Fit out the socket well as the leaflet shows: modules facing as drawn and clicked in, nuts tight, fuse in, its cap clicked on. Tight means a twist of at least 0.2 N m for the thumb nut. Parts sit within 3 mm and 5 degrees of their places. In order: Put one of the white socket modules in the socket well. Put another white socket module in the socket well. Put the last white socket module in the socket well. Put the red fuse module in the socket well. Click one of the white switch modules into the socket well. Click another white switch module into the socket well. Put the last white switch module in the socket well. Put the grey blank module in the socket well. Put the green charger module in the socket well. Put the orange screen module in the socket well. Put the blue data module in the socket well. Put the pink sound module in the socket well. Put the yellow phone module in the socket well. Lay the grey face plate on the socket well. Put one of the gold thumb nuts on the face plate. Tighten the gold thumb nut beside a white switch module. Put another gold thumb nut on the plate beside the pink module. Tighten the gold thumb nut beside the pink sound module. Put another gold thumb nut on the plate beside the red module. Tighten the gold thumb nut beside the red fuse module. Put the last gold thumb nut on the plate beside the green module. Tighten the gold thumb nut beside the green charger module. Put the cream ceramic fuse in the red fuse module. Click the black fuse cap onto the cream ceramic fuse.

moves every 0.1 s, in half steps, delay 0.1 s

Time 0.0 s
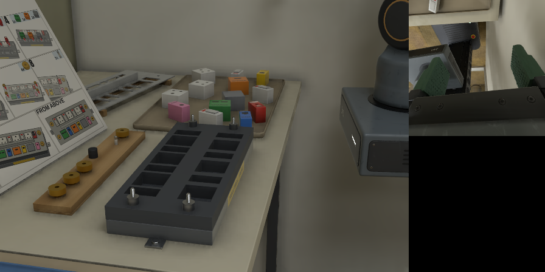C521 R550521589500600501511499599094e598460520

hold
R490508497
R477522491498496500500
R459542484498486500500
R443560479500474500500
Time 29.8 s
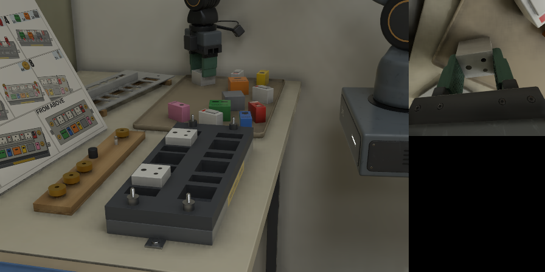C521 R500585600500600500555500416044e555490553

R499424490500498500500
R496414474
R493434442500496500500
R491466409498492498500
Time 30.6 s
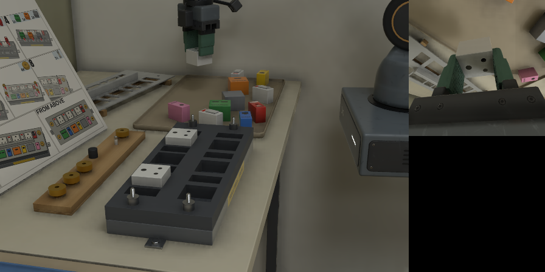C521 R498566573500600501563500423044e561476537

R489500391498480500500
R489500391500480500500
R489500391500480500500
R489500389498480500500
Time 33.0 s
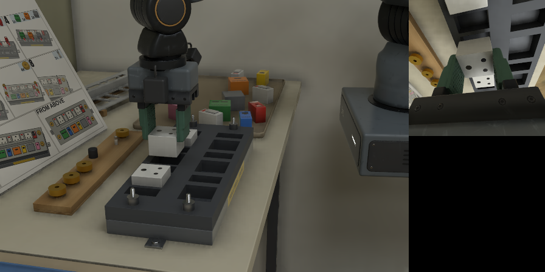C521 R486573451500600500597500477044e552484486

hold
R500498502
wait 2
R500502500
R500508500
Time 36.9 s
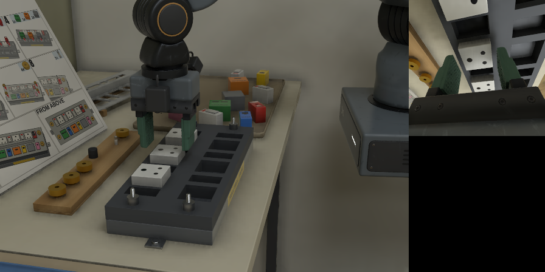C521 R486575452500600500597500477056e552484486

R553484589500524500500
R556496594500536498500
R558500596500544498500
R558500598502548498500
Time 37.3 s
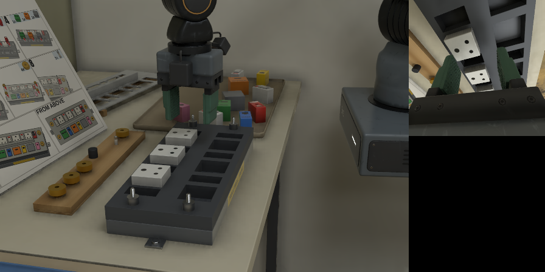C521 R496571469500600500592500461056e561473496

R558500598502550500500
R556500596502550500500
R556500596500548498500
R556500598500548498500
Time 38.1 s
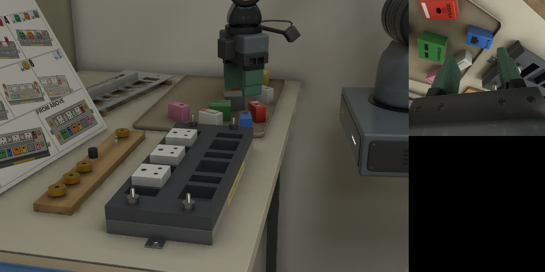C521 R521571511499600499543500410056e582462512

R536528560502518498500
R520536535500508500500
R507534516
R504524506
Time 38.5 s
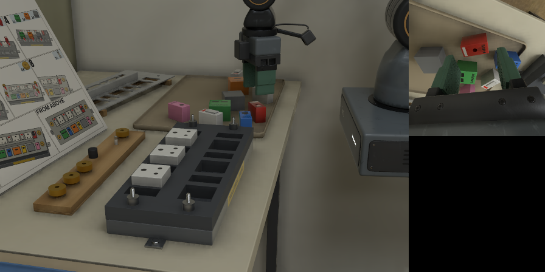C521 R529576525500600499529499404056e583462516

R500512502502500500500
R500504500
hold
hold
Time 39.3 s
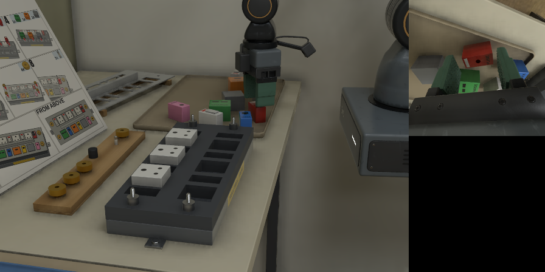C521 R529582525500600500529500404056e577464517

R502514500
R500504500500500500500
R500500500
R500500500500500500460
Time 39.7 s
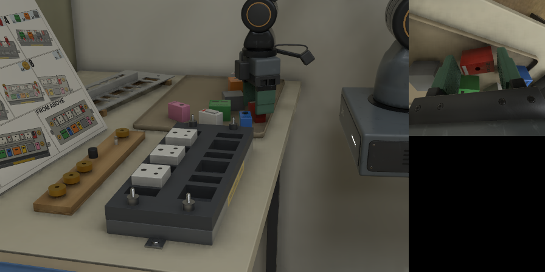C521 R529586525500600500530500404056e574465518

R500500500500500500460
R500500500500500500460
hold
R500500500500500500460
R500500500500500500460
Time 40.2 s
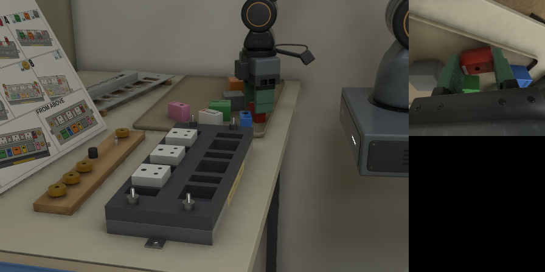C521 R529586525500600500530500404045e574465518

R500500500500500500490
R500500500500500500490
R500500500500500500490
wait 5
R500478500
R498450498
R491424489500494500500
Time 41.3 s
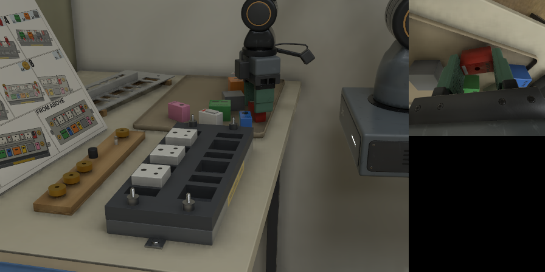C521 R529584525500600500530500404044e576464517

R481416477500484500500
R459436451500466500500
R440468428500448498500
R429490416498436498500
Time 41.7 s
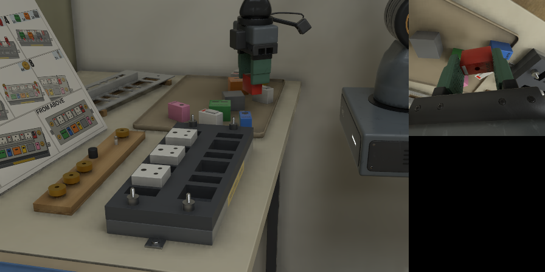C521 R524568520499600500542501409044e586461514

R427498411498432500500
R427500411498432502500
R427502411498432500500
R427504413498436500500
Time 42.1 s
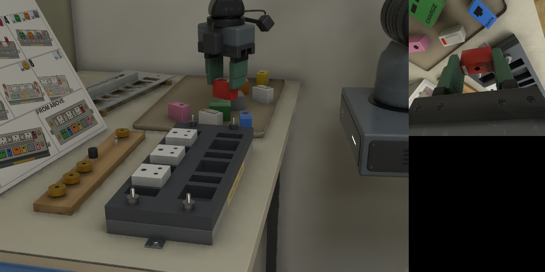C521 R509567501500600501579500439044e575464509

R431506416498442502500
R446518435498462502500
R465530456498482500500
R481532477
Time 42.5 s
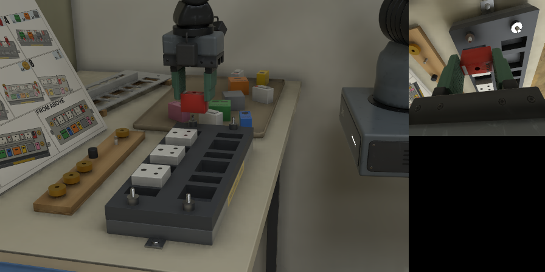C521 R495568484500600500597500475044e563471502

R492526492500498502500
R498516498
R500506500
hold
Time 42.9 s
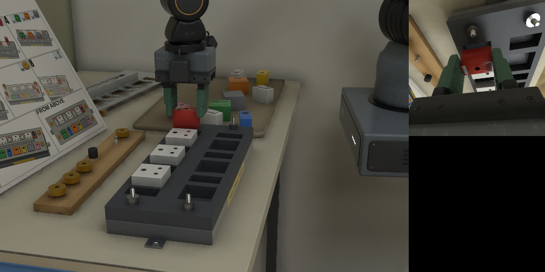C521 R493574481500600500597500477044e559474500

hold
hold
R502504500
R502508500
R502510500
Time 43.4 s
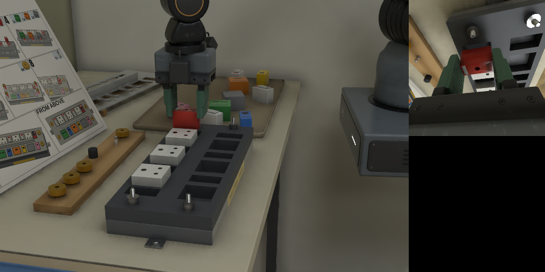C521 R493574481500600500597500477044e559474500

R500510500
R500510502
R500510502
R500510500
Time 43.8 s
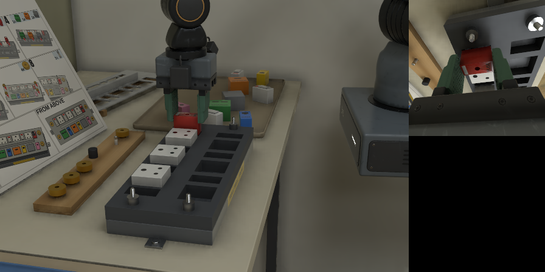C521 R493576481500600500597500477044e558475500

R500510500
R500510500
R500512500
R500514500
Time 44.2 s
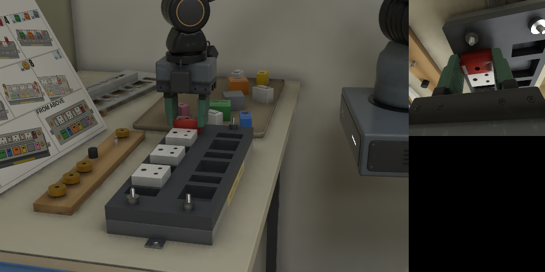C521 R493578481500600500597500477044e557475499

R500516500
R500514500
R500516500
R500518500
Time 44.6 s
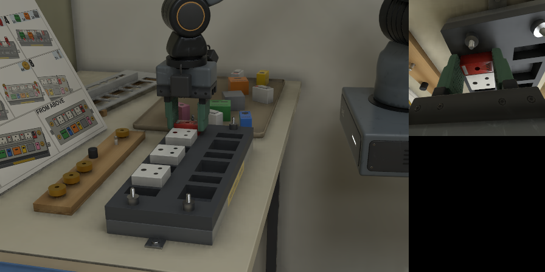C521 R493580481500600500597500477044e556476499

R500522500
hold
R500510500
R500506500
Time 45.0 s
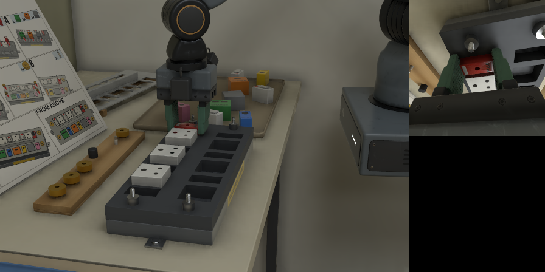C521 R493581481500600500597500477044e555477499

R500500500
R500498500
hold
hold
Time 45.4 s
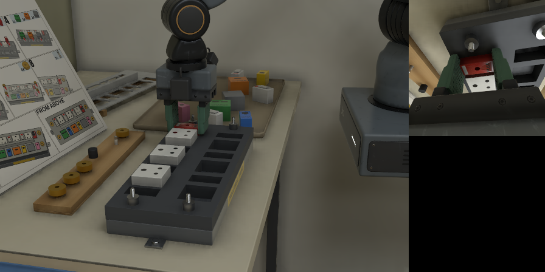C521 R493581481500600500597500477044e556477499

R500498500500500500512
hold
hold
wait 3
R500490502
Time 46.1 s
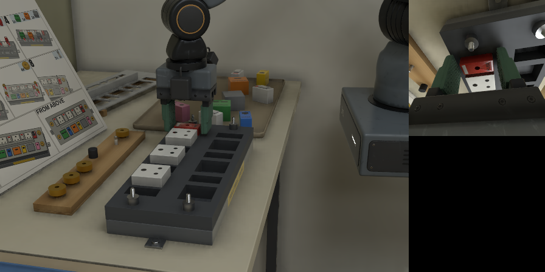C521 R493581481500600500597500477056e556477499

R502470502
R507458516500502500500
R517458545500508498500
R526468576500518498500
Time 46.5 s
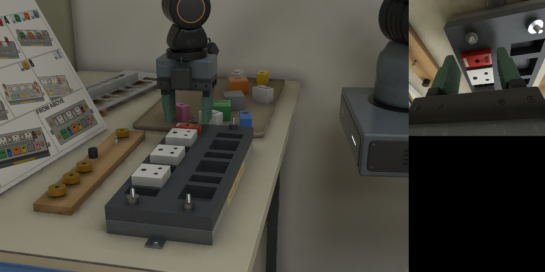C521 R494575482500600500597500477056e559474500

R531484590500530500500
R532500594500540500500
R532510594500542500500
R529520580502536500500
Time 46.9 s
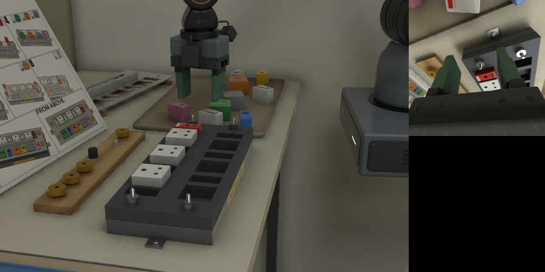C521 R500571500500600499590500457056e566469508

R519530551502522498500
R509534525
R503530510500502500500
R502520504
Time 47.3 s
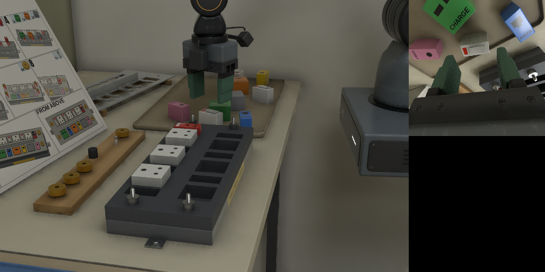C521 R504577513501600500582499442056e565469513

hold
R500502500
R500500500
hold
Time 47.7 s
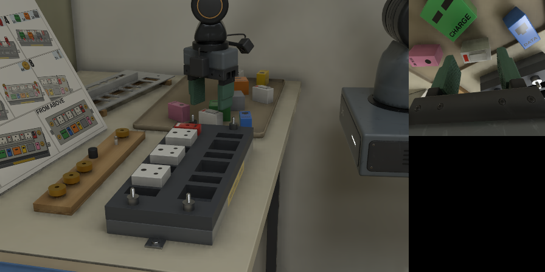C521 R504580513500600500581500442056e564470513

R498506500
R498518500502502500500
R498528500502504500500
R498528500500502500500
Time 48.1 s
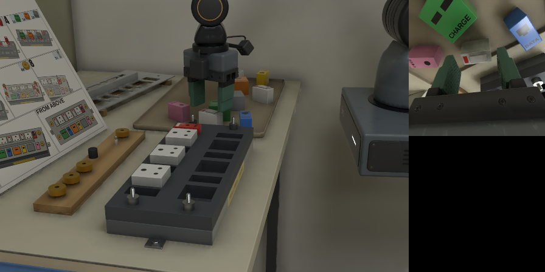C521 R504581513500600500581500441056e562470513

R500518500
R500508500
hold
R500500500
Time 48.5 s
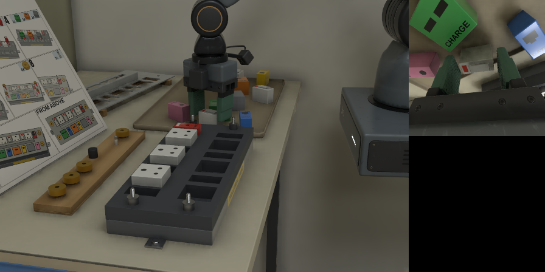C521 R504586513500600500581500441056e560472513

R500500500500500500460
R500500500500500500460
R500500500500500500460
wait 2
R500500500500500500460
R500500500500500500490
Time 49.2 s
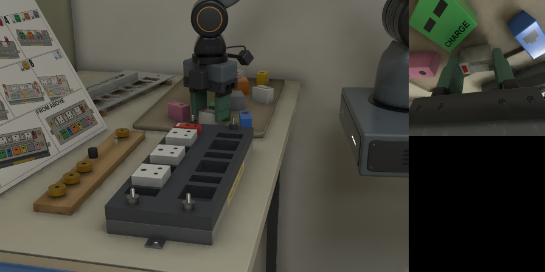C521 R504586513500600500581500441044e560472513

R500500500500500500490
R500500500500500500490
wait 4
R500478500
R500452498
R497426490500498500500
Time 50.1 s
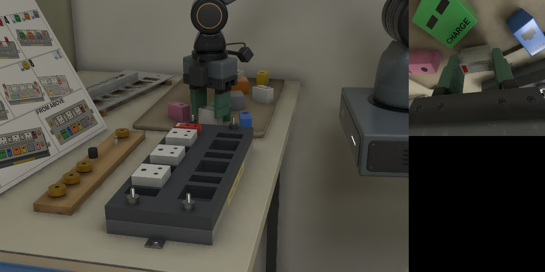C521 R504583513500600500581500441044e561471513

R491416475500494500500
R481436443500486500500
R473466412500480498500
R468488398500476498500
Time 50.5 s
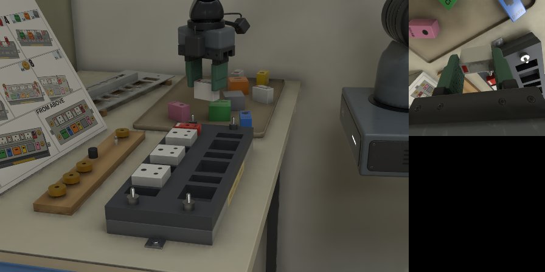C521 R501568504500600500585501447044e569467511

R468498394498472500500
R468502394498472500500
R466502394498474500500
R466502396498476500500
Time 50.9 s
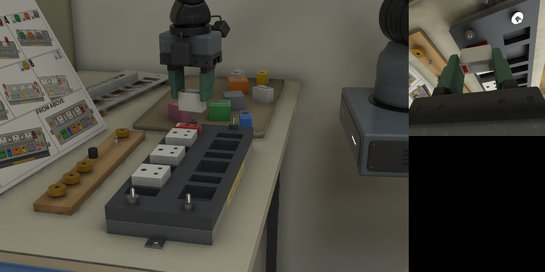C521 R494567481501600501593500464044e563471502

R470506402498478500500
R478518425500486502500
R485530451500494502500
R491530477
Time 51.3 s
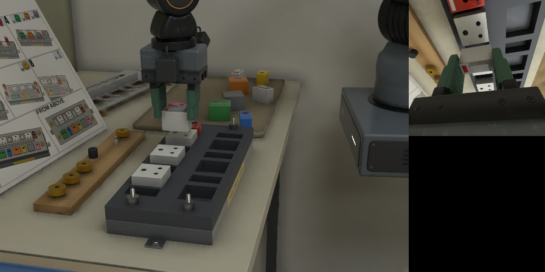C521 R489569463500600501597500477044e557477493

R496524492
R500514500
hold
hold
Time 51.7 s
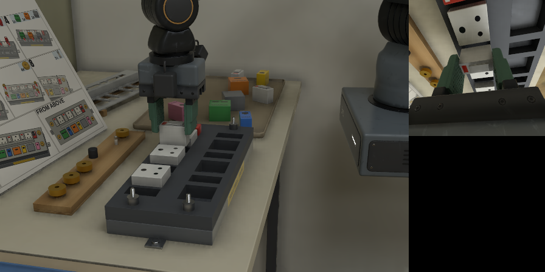C521 R488574461500600500597500477044e554480490

hold
R500502500
R500506498
R498510498
R498510500
R500510500
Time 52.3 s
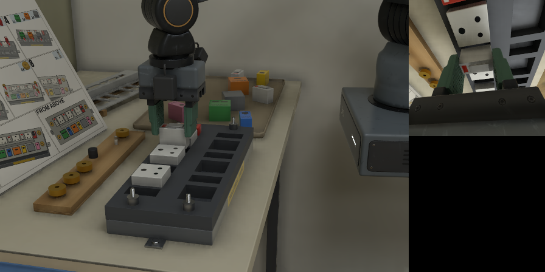C521 R488575460500600500597500477044e554481490

R502508500
R500508500
R500510500
R500512500
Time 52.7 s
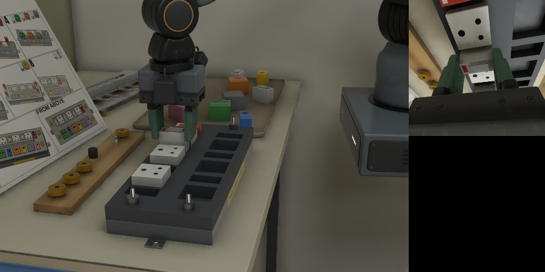C521 R488576461500600500597500477044e553481490

hold
hold
R498496500
hold
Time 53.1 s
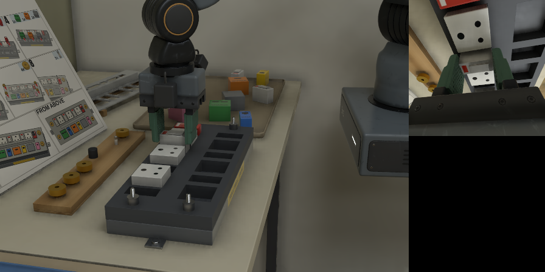C521 R488578461500600501597500477044e553482490

hold
hold
hold
R498500500500500502510
R498500500500500502506
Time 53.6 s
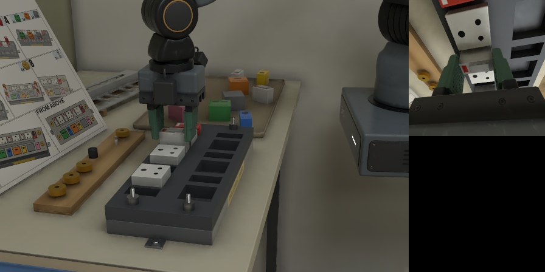C521 R488577461500600500597500477044e553481490

hold
hold
hold
R502496500500498498500
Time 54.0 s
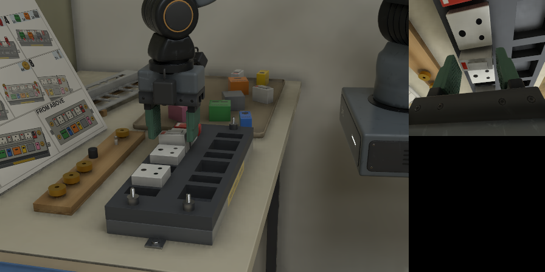C521 R488577461499600500597501477050e553481490

R502492500
R500490500
R500492500
hold
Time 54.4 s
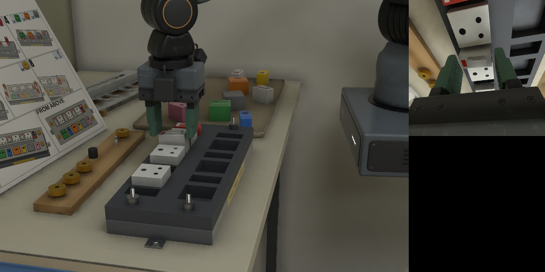C521 R488575461500600500598500478050e554481490

hold
R500500500500500500486
hold
hold
hold
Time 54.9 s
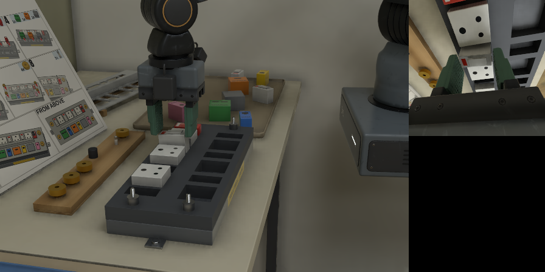C521 R488575460500600500598500478042e554481490

hold
hold
R498506502
R498512502
R498518502
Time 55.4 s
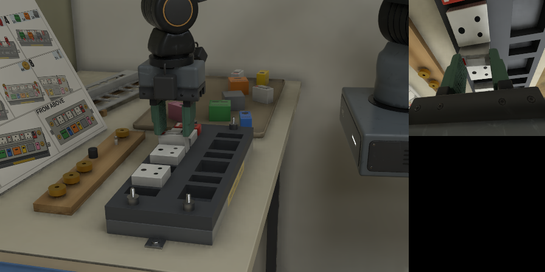C521 R488575460500600500598500478036e554481490

R498520502
R496520502
R496518502
R496522502
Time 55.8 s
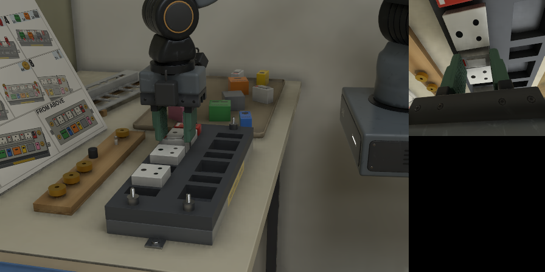C521 R489577460501600500598499478036e553482490

R496524502
R496518502
R496510502
R496504502
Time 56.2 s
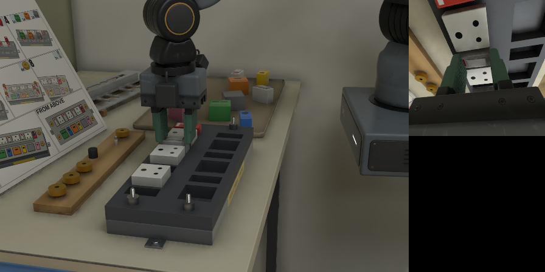C521 R489578460500600500598500478036e553482490

R494500502
hold
hold
R496498504
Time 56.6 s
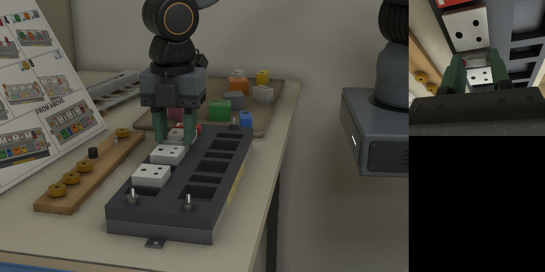C521 R489578460501600500598499478037e553482490

R496494504
R496492502
hold
R500496500
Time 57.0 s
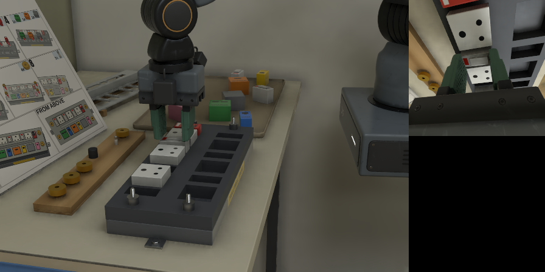C521 R488576461500600500598500478036e553481490

hold
hold
hold
R500504500
R500510500
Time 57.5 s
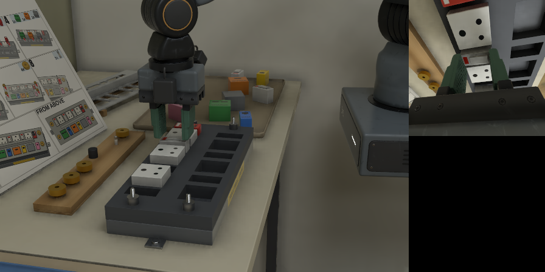C521 R488576461500600500598500478036e553481490

R500512500
R500510500
R500512500
R500516500
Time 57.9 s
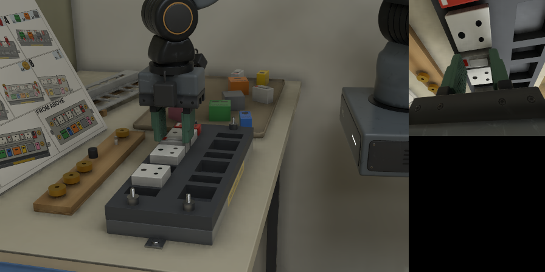C521 R488577461500600500598500478036e553482490

R500520500
R500520500
R500512500
R500504500
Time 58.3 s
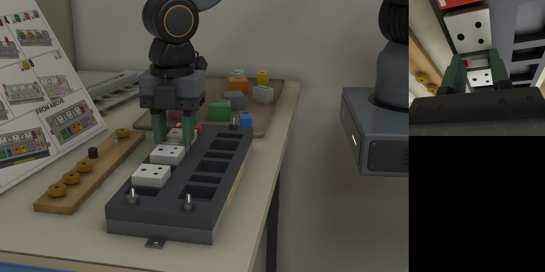C521 R488578461500600500598500478036e552482490

R500498500
R500494500
hold
hold
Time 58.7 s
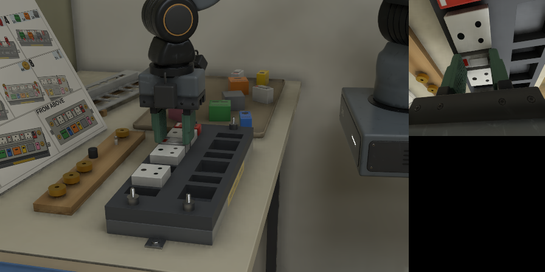C521 R488578461500600500598500478036e553482490

hold
R502480506
R509464519
R523466547500502500500
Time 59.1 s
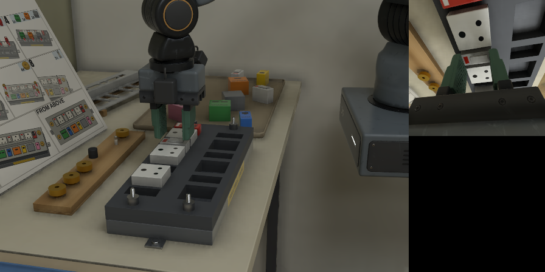C521 R488575461500600500598500478036e553481490

R538482574500504500500
R545492591500508500500
R546498595500512500500
R546500595500516500500
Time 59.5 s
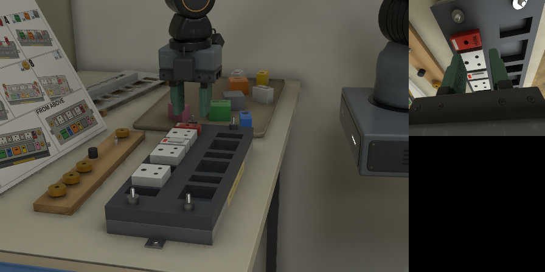C521 R496571478500600500596500474036e561473498

R546500597500518500520
R546500597500518498500
R546500597502518498500
R546500595502518500500
